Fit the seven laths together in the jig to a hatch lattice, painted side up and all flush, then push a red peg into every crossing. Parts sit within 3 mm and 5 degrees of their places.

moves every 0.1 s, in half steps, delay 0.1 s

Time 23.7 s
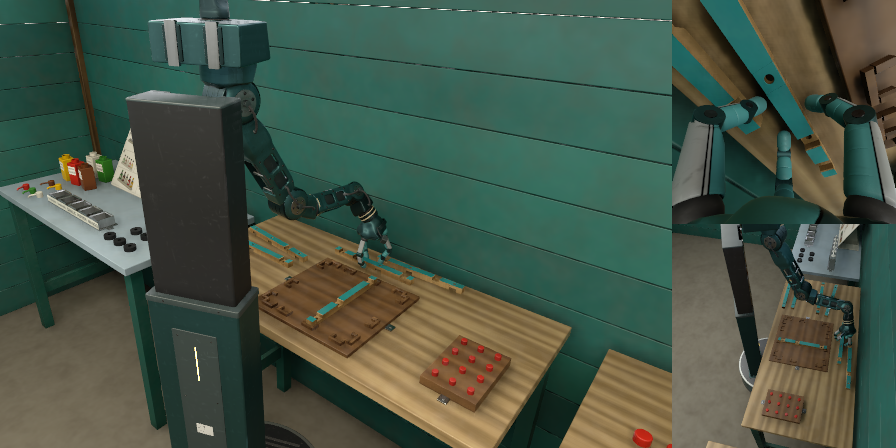C525 R532705615501600500401501516049t500468652i530517652m473516652e469635571

R500484500
R500470500
R500460500
R499460498
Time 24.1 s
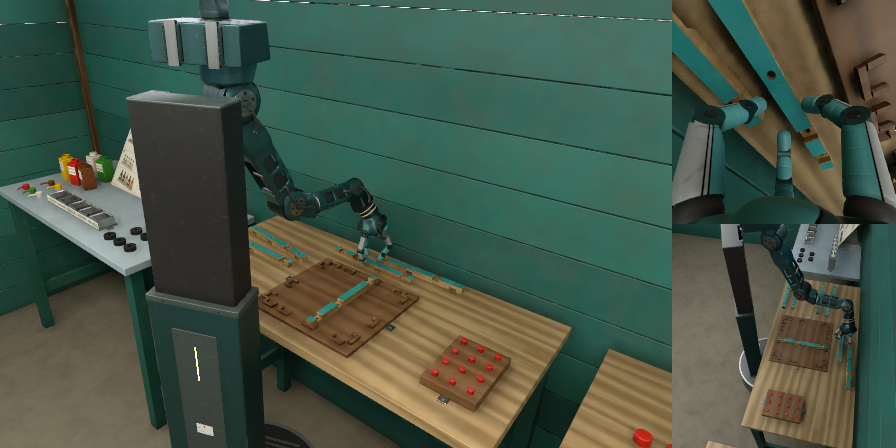C525 R532700615501600500401501516047t500468652i527516652m473516652e468636571

R500474500
hold
hold
R500500500
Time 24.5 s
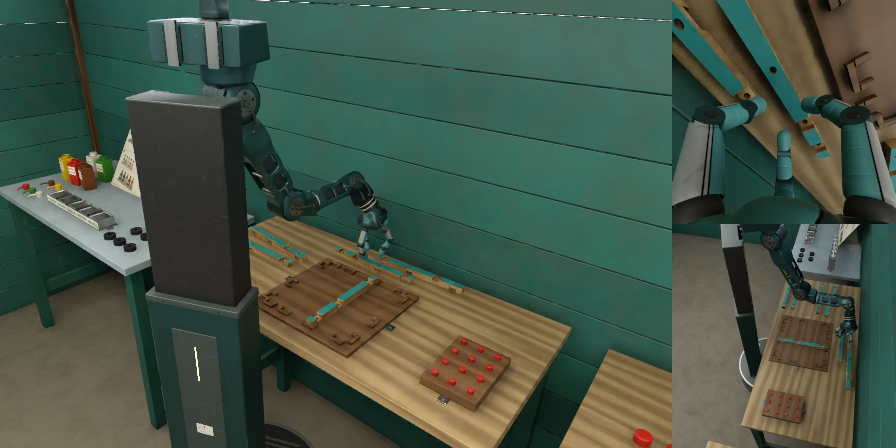C525 R532696615501600500401501516046t500468652i527516652m473516652e468636571

R499502498t500502500i498499500m502499500
R494514496498502501500t500505500i496498500m504498500
R491528495i496498500
R494534496t500505500i496498500m504498500
R496532497t500505500i496498500m504498500
